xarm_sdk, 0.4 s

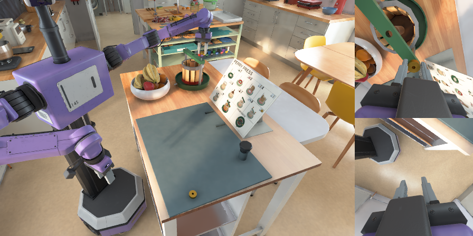R 441 -213 1033, 0 8 -100, 100 0 0, 38. L 376 735 1174, 0 0 -100, 98 21 0, 31. Base. Camera 899 -448 1674, -40 66 -64, 86 51 -1
right.set_servo_cartesian([440.8, -212.7, 1033.0, 179.8, -4.6, 89.8])
right.set_gripper_position(344)
left.set_servo_cartesian([375.8, 735.1, 1173.6, -179.9, 0.2, 102.1])
left.set_gripper_position(282)
base.move(0.0, 0.0, 0.0)

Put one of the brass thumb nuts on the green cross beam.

right.set_servo_cartesian([440.5, -212.9, 1033.1, 179.8, -4.6, 89.8])
left.set_servo_cartesian([377.9, 725.4, 1171.0, -179.9, 0.2, 102.1])
left.set_gripper_position(1)
